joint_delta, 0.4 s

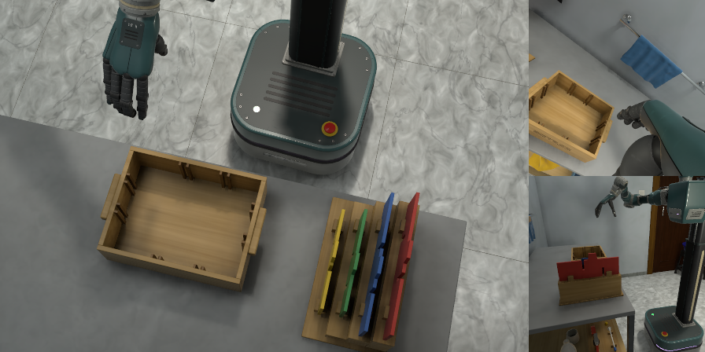R joints 79 58 -60 125 63 -93 60, 495 -168 306, 0 1 -100, 100 0 0, 96, tips 15 -12 123, 21 106 124, 4 106 125, -13 107 122, -28 104 102. Torso joints 698. Base. Camera 936 160 1319, -31 -10 -94, -29 96 0

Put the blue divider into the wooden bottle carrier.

R500498499500498499501500 B521581500
